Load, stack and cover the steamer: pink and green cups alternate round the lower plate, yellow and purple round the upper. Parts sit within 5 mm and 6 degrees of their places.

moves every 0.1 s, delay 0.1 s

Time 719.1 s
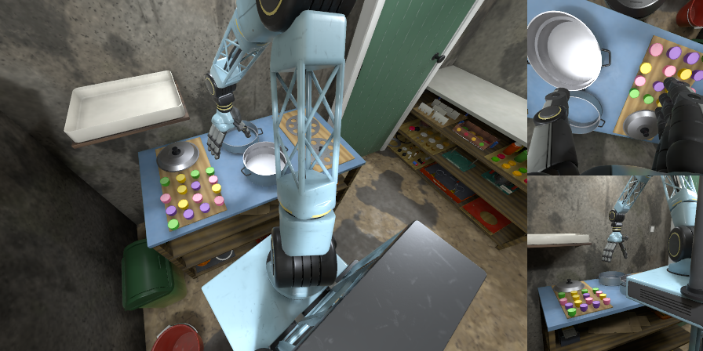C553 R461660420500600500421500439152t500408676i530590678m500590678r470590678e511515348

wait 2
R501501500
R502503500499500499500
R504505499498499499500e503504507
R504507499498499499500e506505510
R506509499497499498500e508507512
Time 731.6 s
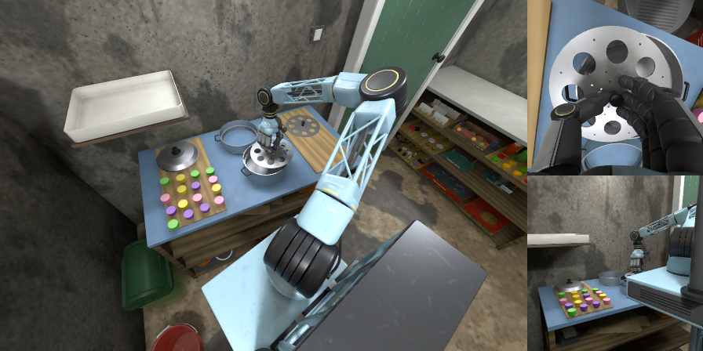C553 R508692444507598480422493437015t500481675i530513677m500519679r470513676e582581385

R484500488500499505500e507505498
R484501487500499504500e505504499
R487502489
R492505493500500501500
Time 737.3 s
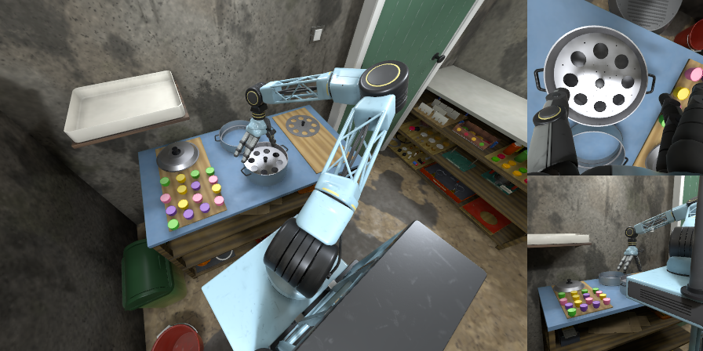C553 R492686434502598482424490436152t500408676i530624657m500590679r470625657e580577385

R470503484500511500500t500510499m500490499e488497506
R459504479501515501500t500509499m500490499e483496508
R453504475501518501500t500508499m500490499e478493509
R449505473501520501500t500507500m500490500e472491510
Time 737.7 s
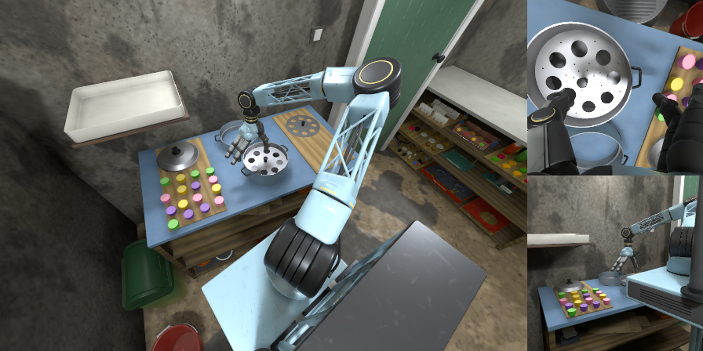C553 R481687429499599483415490448133t500420676i530624657m500576678r470625657e575575387

R447505473501520501500t500507500m500490500e470491510
R448505473501520502500t500507500m500489500e469490509
R448504472501520502500t500507500m500488500e466489508
R448504472502520502500t500508500m500488500e463488507
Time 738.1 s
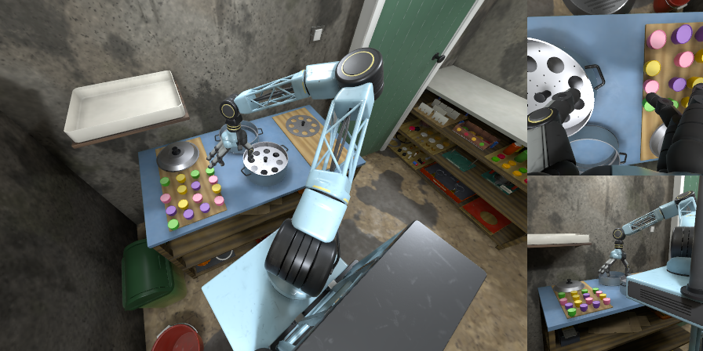C553 R460689418493599485404490474113t500428676i530624657m500564678r470625657e562571392

R448504473502519501500t500508500m500488500e459487506
R448504473502519501500t500509500m500489500e455486505
R448505473501520501500t500509500m500488500e451486504
R447505472501520502500t500509500m500488500e449486502
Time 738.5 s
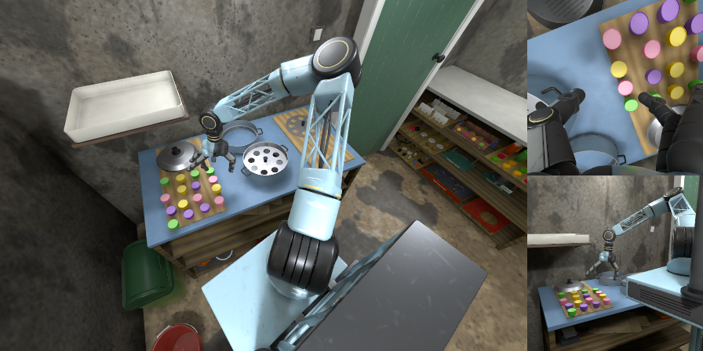C553 R438691407489599490401489501091t500436676i530624657m500550678r470625657e544565394

R448504473502520501500t500509500m500495500e446485499
R447504473502519501500t500509500m500495500e443487496
R447505474502518501500t500509500m500496500e441490494
R446508476501516501500t500510500e441496495
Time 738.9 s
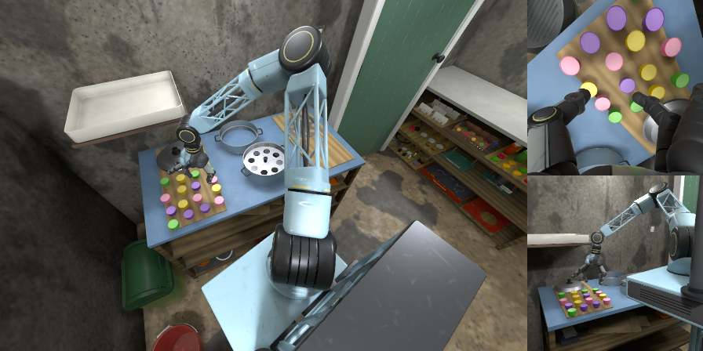C553 R416693396486599496405488529072t500446676i530624657m500541678r470625657e521560394

R446512480501513501500t500511500e441504497
R445516484501508501500t500501500m500497500e443513499
R445520489501504501500t500503499i500498502m500492498r500497503e447521501
R449521492t500502500i500500499m500500499r500500499e452525502
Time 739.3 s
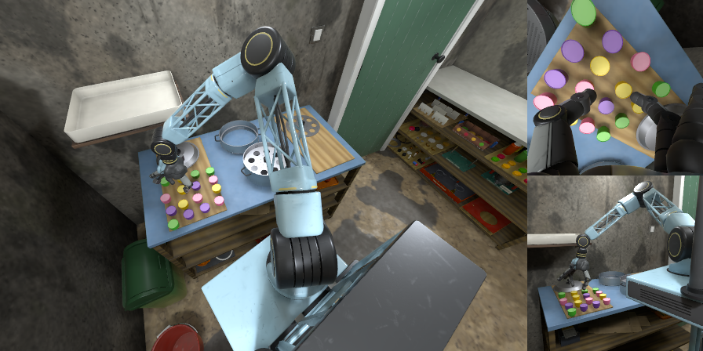C553 R394698387486599499412488546058t500456676i530624657m500537678r470625657e497561393

R456521494t500505500m500502500e459525501
R468518496t500505500i500501499r500501499e469520500
R483516498t500502499i500502498m500498500r500502498e482515501
R494511500t500501500i500504496m500501501r500504496
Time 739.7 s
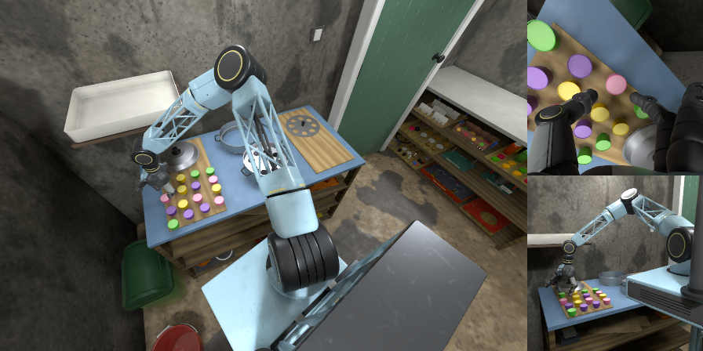C553 R376707384486599500413488548054t500459676i530621661m500536678r470621660e480571394

R500506501t500501500i500504496m500501500r500504496
R501502501
Rm500501500r500503497
Rt500501500
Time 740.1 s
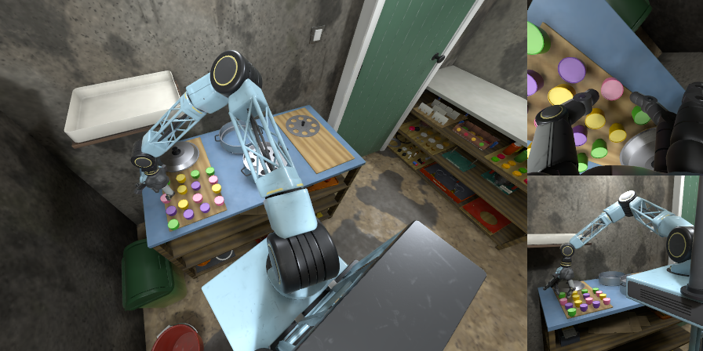C553 R374710384485599500413487547053t500460676i530621661m500537678r470621661e478573394

R500500500
Rr500503497
R500502500r500503497
R501507501
R502513501r500506494
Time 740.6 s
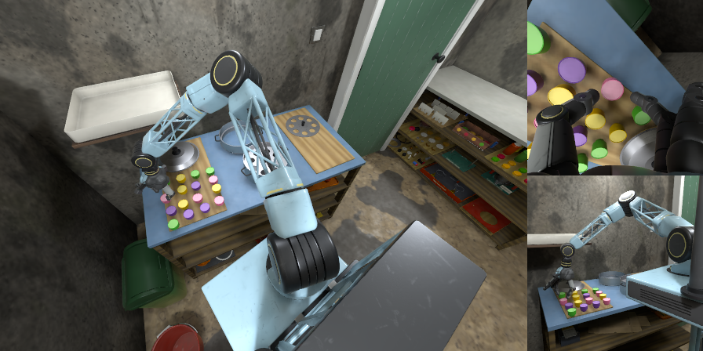C553 R374710384485599500413487547053t500461676i530621660m500537678r470618662e478573394

R501519501
R500519500t500503500i500504496m500497500
R500515500t500502500i500503497r500505495e496511503
R500508500t500503499i500500499m500495499r500502498
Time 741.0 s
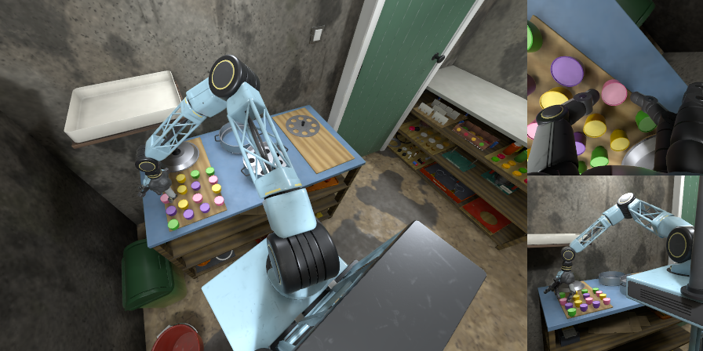C553 R375717385485599500413487547053t500461676i530621660m500537678r470619662e475577395

Rt500502500i500504496m500498500r500506495
R500501500t500503500i500504496m500496500r500506495
Rt500501500i500507494m500500501r500507494
Rt500503500m500497500
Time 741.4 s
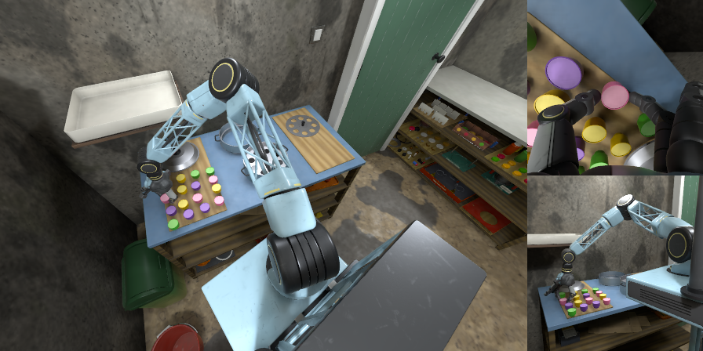C553 R375719385485599500413487547046t500464676i530618663m500533678r470621660e475579396

Rt500504500m500496500
hold
Rt500501500i500501499m500497499
Rt500501500i500498502m500495499r500497503
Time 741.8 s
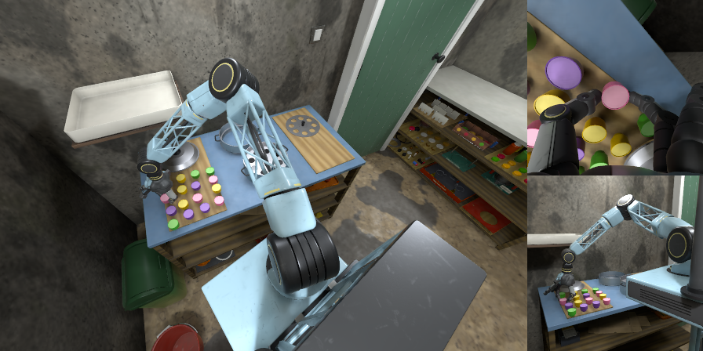C553 R375719385485599500413487547043t500466676i530623658m500532678r470625657e475579396

R500499500t500503499i500496504m500494498r500495504
R500493500i500495504m500494499r500494505
R501485500r500495504
R504472498i500497502m500495499r500494505
R510462496i500496503e518475495
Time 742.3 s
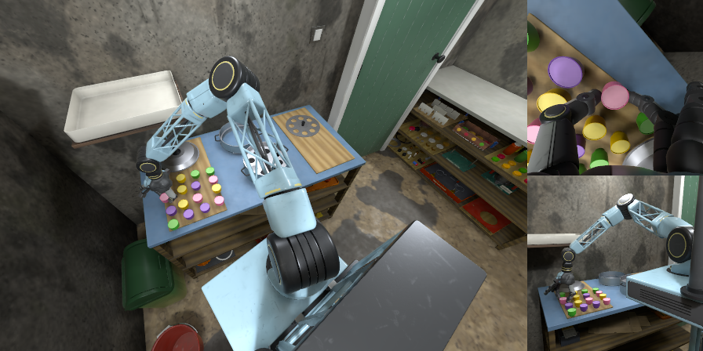C553 R375716385485599500413487547042t500465676i530618663m500531678r470619662e476577395

R525461492i500495504e528469494
R541468488i500495504r500500499e535466493
R550474485e539464491
R553478486i500499500r500501499e541466490
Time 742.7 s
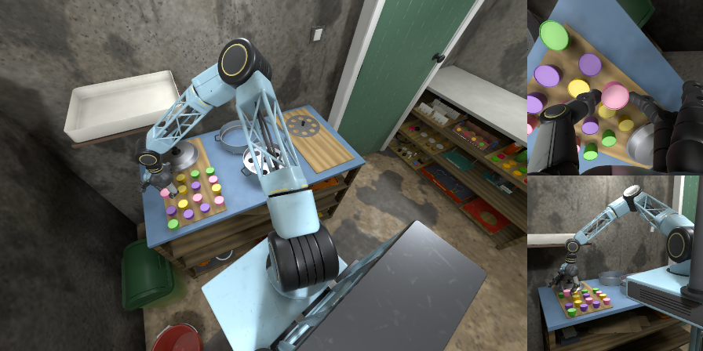C553 R384702382485599501413486547042t500466676i530614666m500531678r470614666e487564392

R554481492499501499500i500501499r500496502e543470489
R556485500e547476491
R555490512i500498501r500496503e549484495
R553495522e550491498
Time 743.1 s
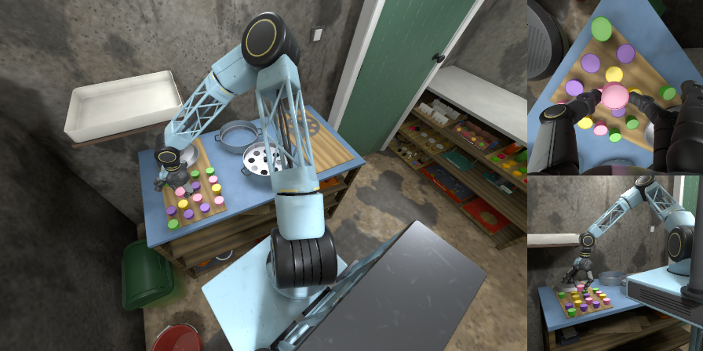C553 R406694378485599501413486548042t500465676i530613666m500531678r470611667e504550388

R551499529e549497499
R550500532e549500499
R550500532e548501497
R550500532e547502496
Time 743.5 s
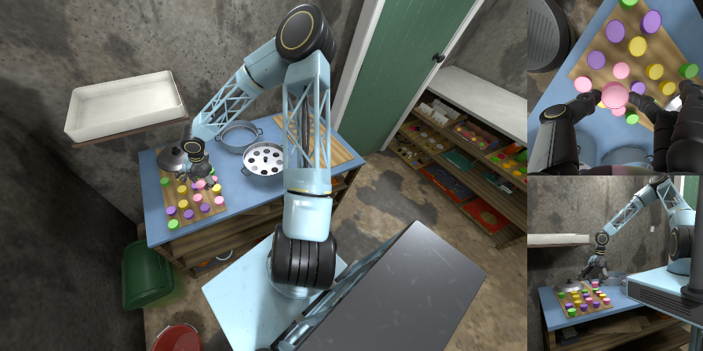C553 R427692389485599500413487548042t500465676i530610668m500531678r470611668e525548386

R549500531e546503494
R549500532e545504493
R549500532e544505492
R550500532e543506491
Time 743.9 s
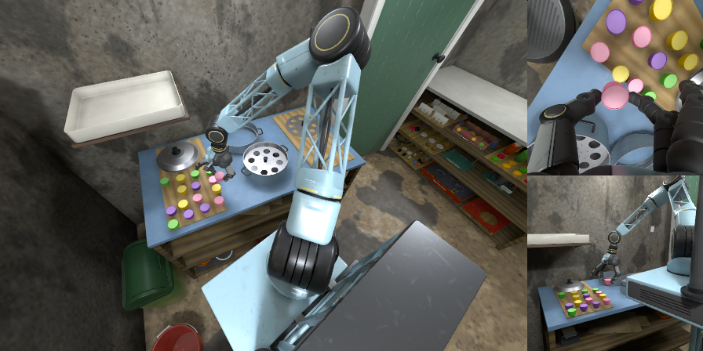C553 R447692402485599500413487548042t500465676i530610668m500531678r470611668e544549384

R550500531e541507490
R549500531e540509489
R549500531500501499500e538509489
R547501530e534510490
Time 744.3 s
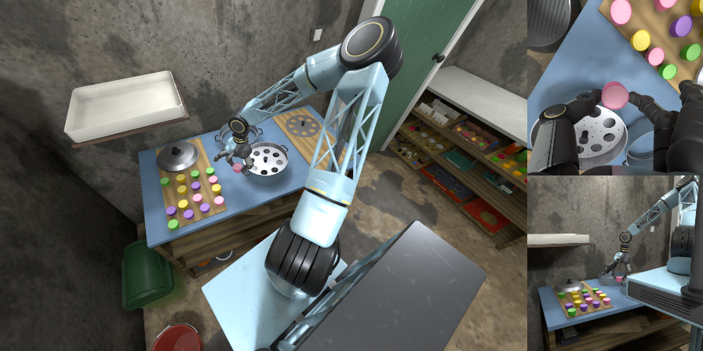C553 R467692415485599500413487548042t500465676i530610668m500531678r470611668e562552380

R538508525e525512495
R527516518e516514501
R514518509
R505514503
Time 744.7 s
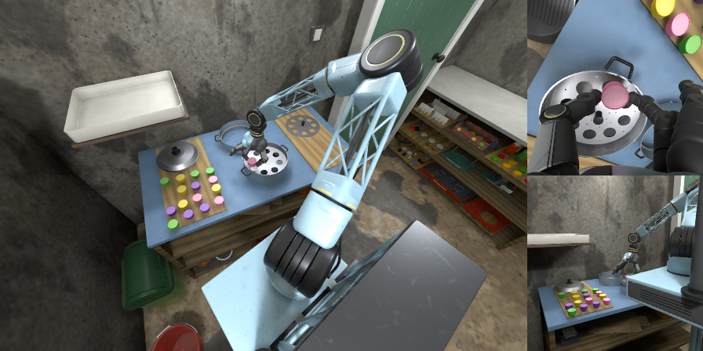C553 R483695425485599500414487549042t500465676i530610668m500531678r470611668e574558378

R500508500
R499504500
hold
hold
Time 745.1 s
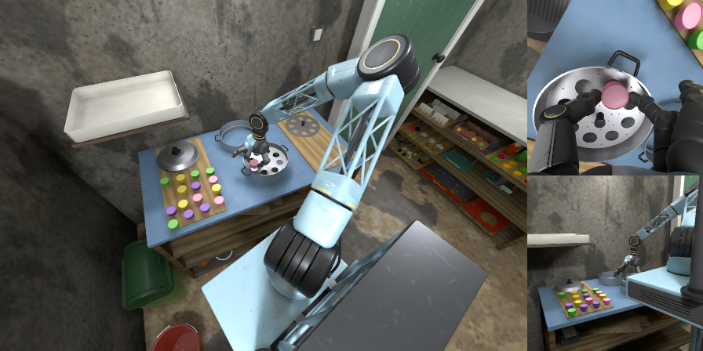C553 R485700426486599500414487549042t500465676i530610668m500531678r470611668e573560379

hold
R500503500
R500506500
R500508500
R500509500m500496499
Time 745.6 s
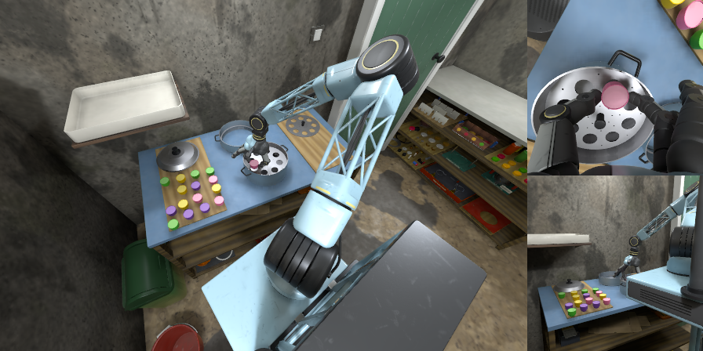C553 R485701426486599500414488549042t500465676i530610668m500531678r470611668e573560380

R499508500t500501500m500499500
R499506500t500499500m500501500
R500503500
Rt500499500m500501500
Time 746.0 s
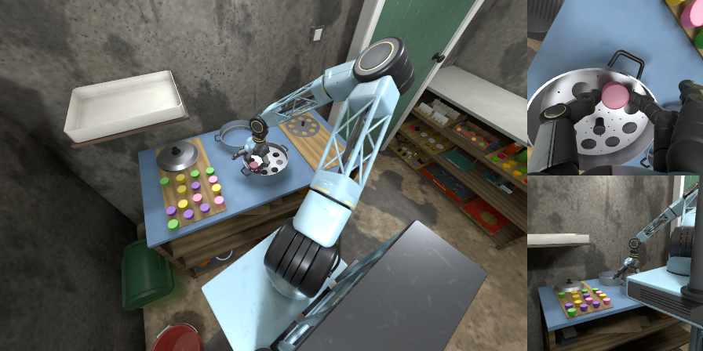C553 R485705426486599500414487549043t500465676i530610668m500532678r470611668e572562382

Rt500498500m500501500
R500500500t500498500m500502500
Rm500501500
Ri500505496m500502500r500505496
R500494500t500501500i500510493r500509493
R499487500t500501500i500511492r500511492e504495495
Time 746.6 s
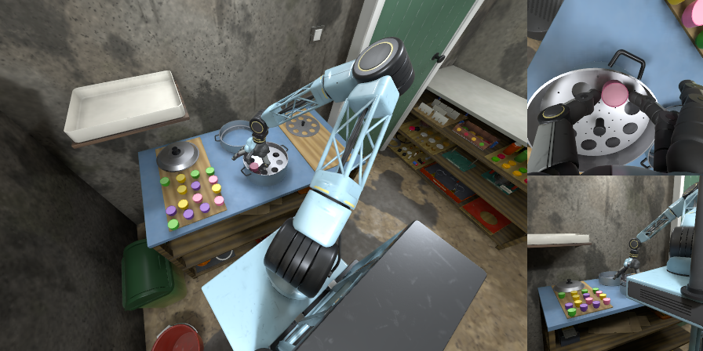C553 R485705426486599500414487549048t500463676i530611668m500534678r470611667e572562382

R496477499500499501500i500509493r500509493e506492491
R490471498498498501500t500498500i500506495m500501500r500506495e505493492
R475477497495495502500m500502500
R459488496492492504500r500504496
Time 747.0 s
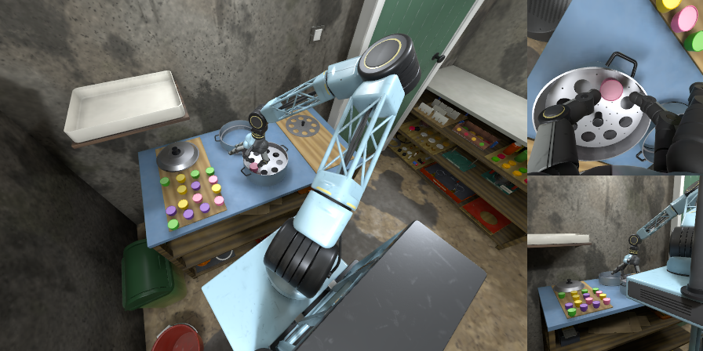C553 R483697426485599499413487548048t500463676i530622659m500535678r470622660e574559379

R448498496490490505500i500501499
R446502495489489505500t500499500e479538533
R445505495489490504500e474541534
R445508498490491503500r500503497e468541533
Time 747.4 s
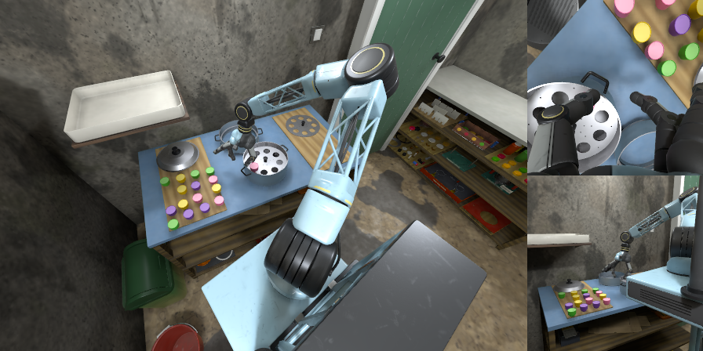C553 R464694424480597485408487538052t500462676i530624657m500537678r470622660e567569389

R445511503493493503500
R447514506496496502500
R450518510498498501500
R452520513r500503497e457527519
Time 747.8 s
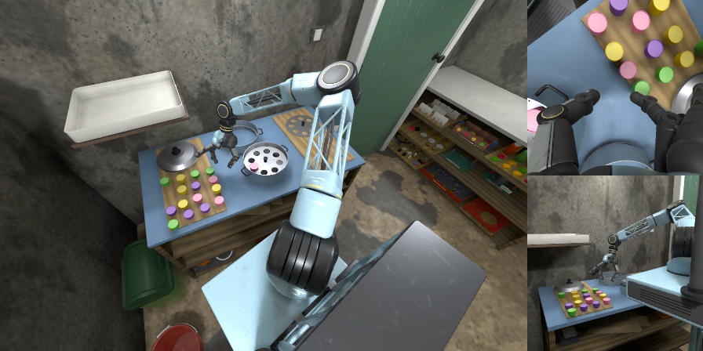C553 R442698424480594472405488529052t500461676i530624657m500537678r470621661e552584401

R459520513
R469518510
R482514506r500503497
R493511503
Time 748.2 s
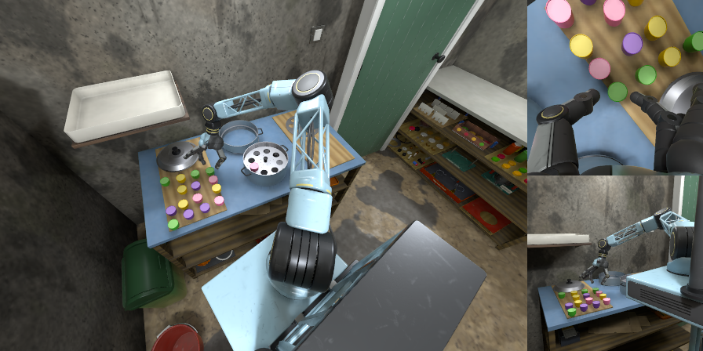C553 R425706429480593470405489529052t500461676i530624657m500537678r470620661e536594407

R499507501r500503497
R500504500r500503497
Rr500503497
Rr500503497
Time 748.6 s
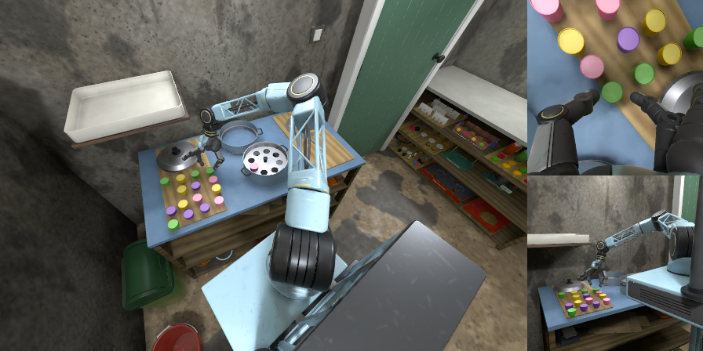C553 R423710429479594471405488529052t500461676i530624657m500537678r470618663e534596408

hold
Rr500505496
R501501500
R501505500
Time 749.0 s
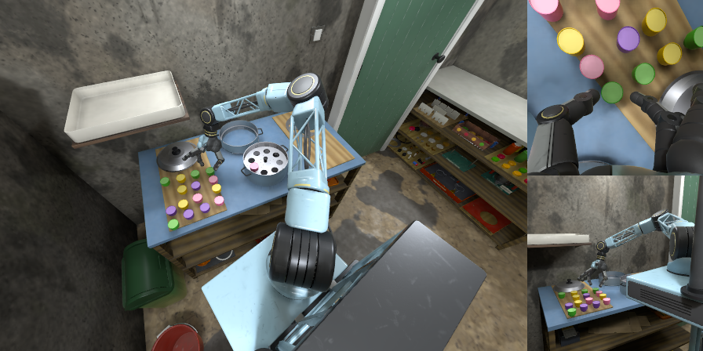C553 R423710429479594471405488529052t500461676i530624657m500537678r470617664e534596408

R501510499r500505496
R500516499r500504496
R500519500t500502500m500497500e499514503
R500517501t500501500m500497499
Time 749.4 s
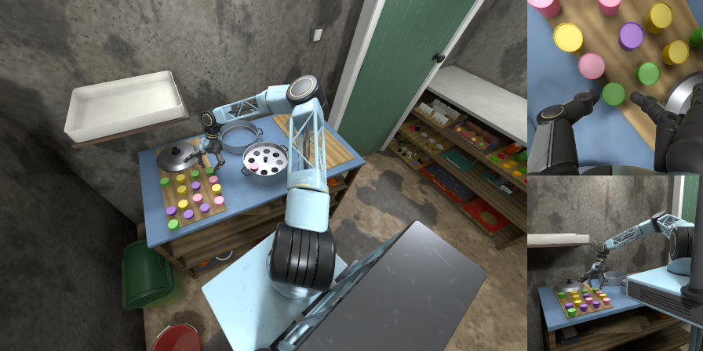C553 R424715429480594471405488529052t500461676i530624657m500537678r470621660e533598409

R500513500t500503500i500496504m500494499r500501499
Ri500501500m500498500r500504496
Rt500503499i500498501m500496499r500503497
R500500500t500501500i500501499m500501500
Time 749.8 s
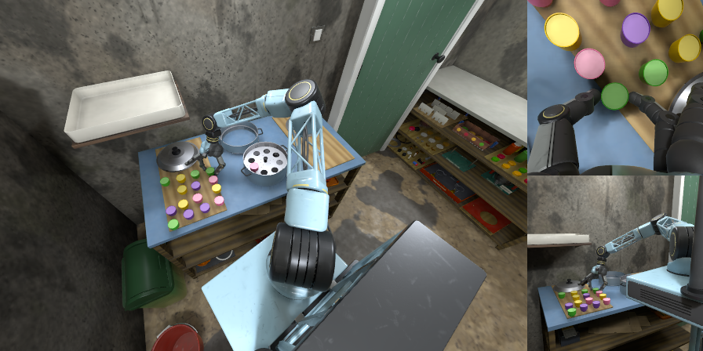C553 R424719429479594471405488529046t500463676i530624658m500532678r470619662e533602409

R500500500t500503500m500497500r500505495
Rt500501500m500499500
Rt500502500i500501499m500496500r500503497
Ri500498501m500496499r500501499
R500496500t500503499i500497503m500495499r500499500
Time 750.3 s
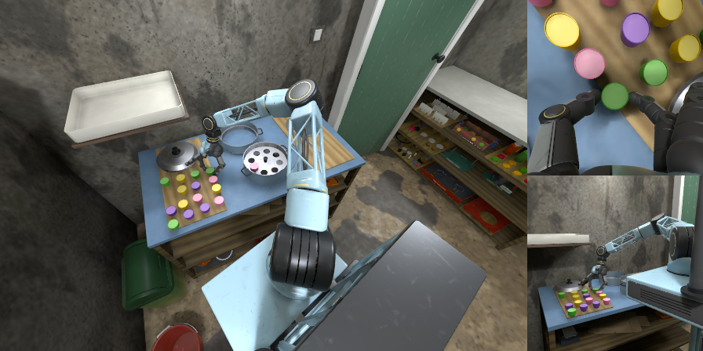C553 R424719429479594471405488529044t500465676i530622660m500532678r470619662e533602409

R500490500
R502478499i500500499r500501499
R504465497t500503500i500499500e510479494
R514458493i500498502e520474491
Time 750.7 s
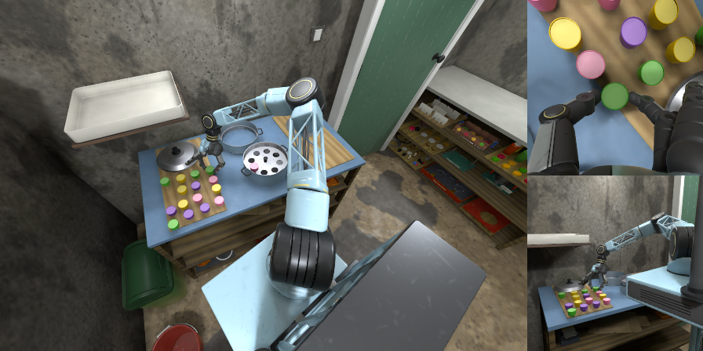C553 R424715429479594472405488529042t500465675i530617663m500531678r470613667e534599409

R529459487i500494504
R541465483499498500500
R548472482499496500500i500497502r500504497e544477482
R552480486499492500500i500499501
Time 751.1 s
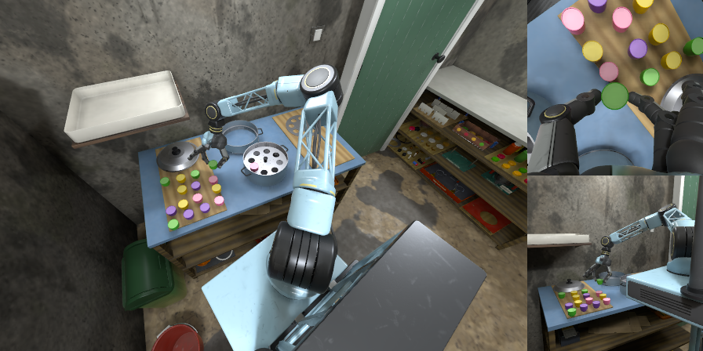C553 R434699425479594472405488528042t500465676i530612667m500531678r470613667e545586403

R556488492499487500500
R557494496499482500500
R557499498499480499500e534505488
R557501499499480499500e532507488
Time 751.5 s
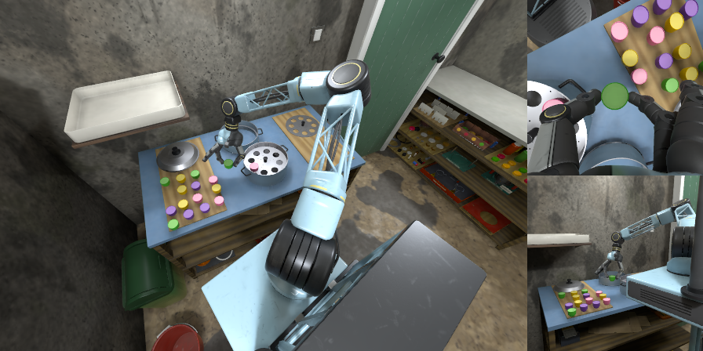C553 R456693421484594469402487512042t500465676i530611668m500531678r470614666e563581396

R557501500499480499500e530505487
R557501500499480499500e528502486
R557501499499480499500e527500485
R551505499499482499500e524502487
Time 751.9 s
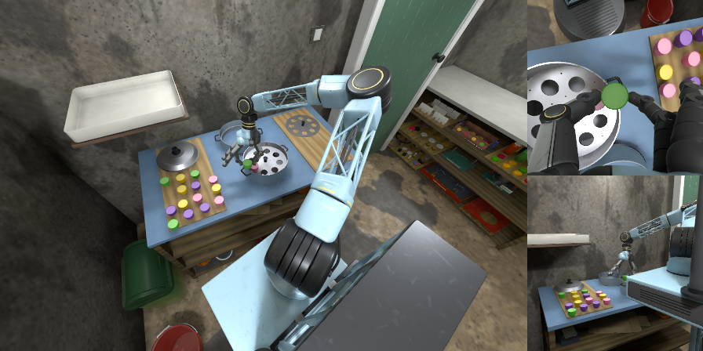C553 R479692420493594466402487484042t500465676i530611668m500531678r470615666e576583390

R539513499499486499500e518507492
R524518500500491499500
R511518500
R503511500
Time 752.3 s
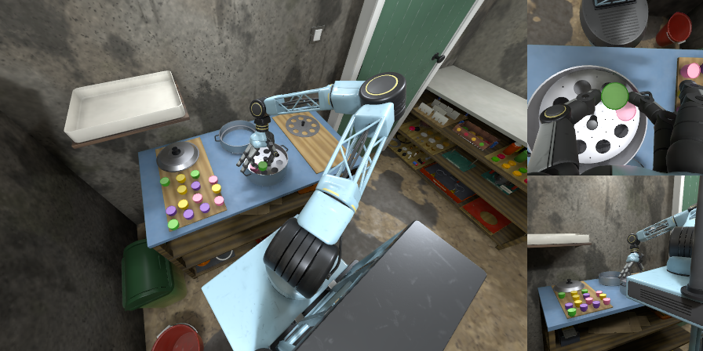C553 R496697420500594465407487465042t500465676i530611668m500531678r470615666e584585386

R500507500
hold
hold
hold
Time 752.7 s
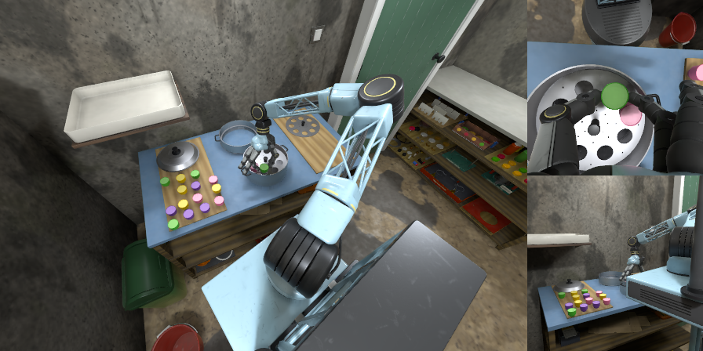C553 R497700420501594465407488464042t500465676i530611668m500531678r470615666e584586387

R501503500
R501506500
R501508500
R500508500t500502499m500497499
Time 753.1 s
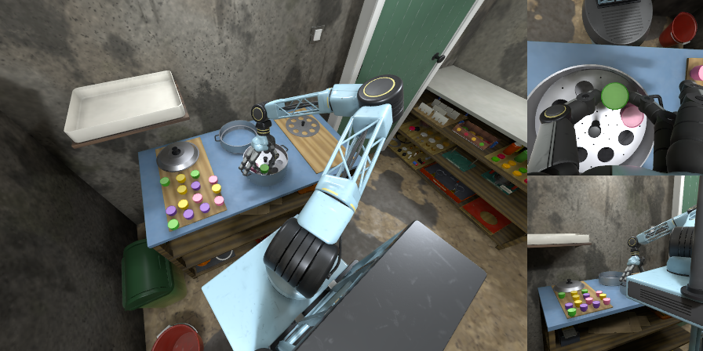C553 R497702420501594465407488464042t500465676i530611668m500531678r470615666e584587387

R500508500t500501500m500499500r500501500
R500507500t500499500m500501500
hold
R500501500t500499500m500501500r500500501
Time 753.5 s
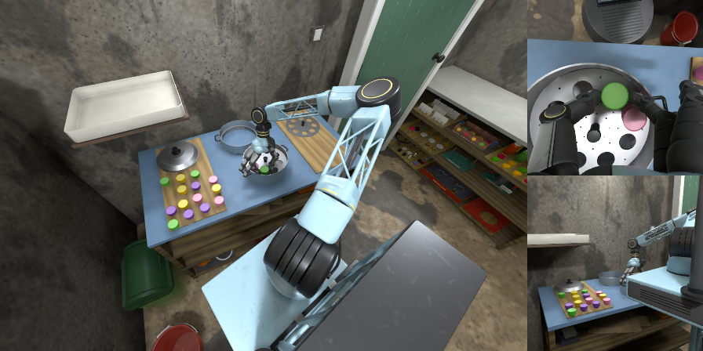C553 R497705420501594465407488464044t500465676i530611668m500532678r470614666e583589388

Rt500498500m500501500r500498502
R500501500t500498500m500501500r500499501
Rt500498500
R501500500t500498500
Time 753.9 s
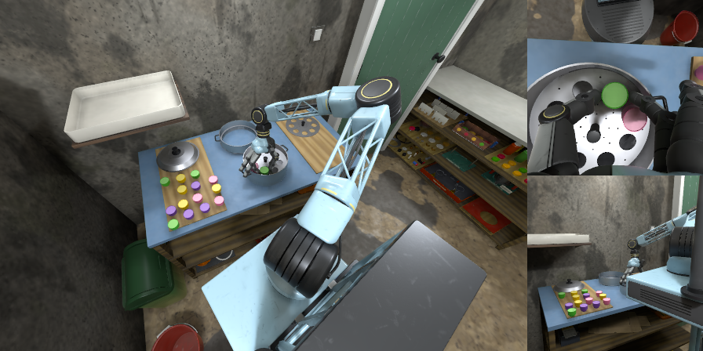C553 R497705420502594465407488464046t500464676i530611668m500533678r470614666e583589388

R501495500r500501499e503500498
R500487499t500497500e503497497
R496476497500498501500t500499500e501489495
R490470494501497501500t500499500i500507495m500502500r500507495e497482495
R478476485502493501500t500499500i500510492m500503500r500510492e491483499
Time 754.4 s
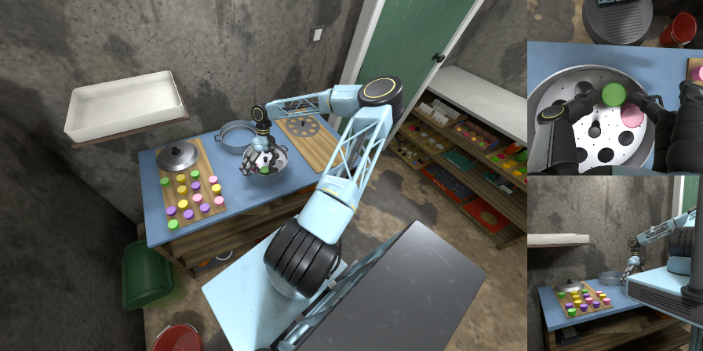C553 R497700419501594465408488463048t500462676i530611668m500533678r470611668e584587387

R465487475504488502500i500511491m500503500r500509493e484488505
R456497469505485503500i500508493r500509493e479494510
R454499467505484503500r500505496e476496513
R454501467504484504500i500503498r500505496e474498514
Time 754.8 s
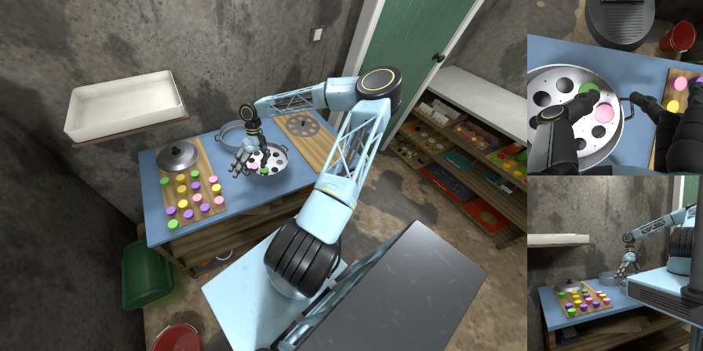C553 R485694411504596471414488450052t500461676i530622659m500536678r470620662e579581388

R454502467504484504500e472501515
R454502467505485505500e471501514
R453501467504485505500r500502498e470500514
R454501467504484506500e467502514
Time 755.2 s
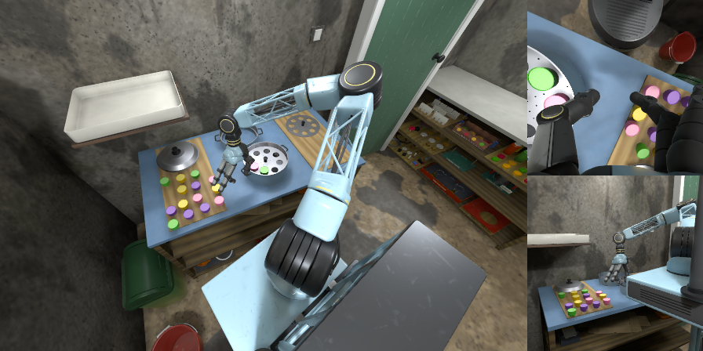C553 R465694398505597478429488431052t500461676i530625657m500536678r470623659e566581394

R455503468503484506500r500503497e466505514
R459510470503486505500e466510515
R464519475502488505500e468515515
R478528485501493503500e478519513
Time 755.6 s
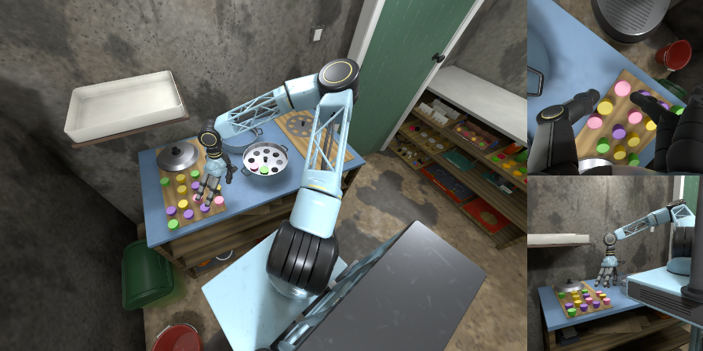C553 R447696385502599484446488417052t500461676i530625657m500536678r470622659e552582400

R492531494501497502500e489520509
R501526500
R501516501
R500507501
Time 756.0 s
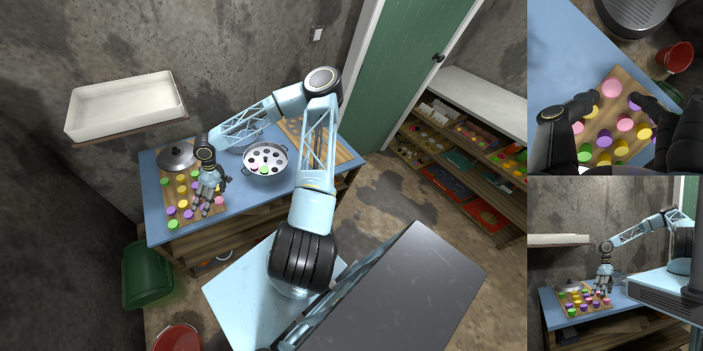C553 R441707381500599485453487413052t500461676i530624657m500536678r470622659e544589404

R500504500
hold
hold
hold
